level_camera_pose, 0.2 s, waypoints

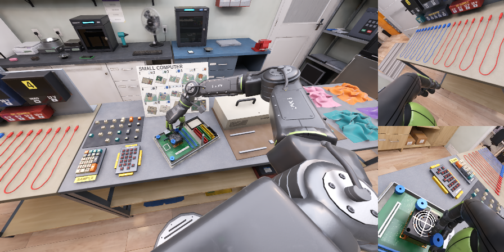R -63 489 416, 0 100 0, -90 0 -45, 15, tips 16 29 124, 25 59 126, 6 59 125, -10 43 56, -22 42 51. L -567 351 -12, 0 100 0, 89 -1 -46, 96, tips 15 12 123, 21 -106 124, 4 -106 125, -13 -107 122, -28 -104 102. Base. Head -28 48. Camera 571, 0 74 67, 100 0 0
R484622354500600500410500455015t500500500i500500500m500500500r500500500l500500500 L358588247500600500589499454096t500500500i500500500m500500500r500500500l500500500 B500500500 E500500

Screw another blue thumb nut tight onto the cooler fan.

R484622354500600500428500431024t499495500i500508500m500507500r500500501l501500501
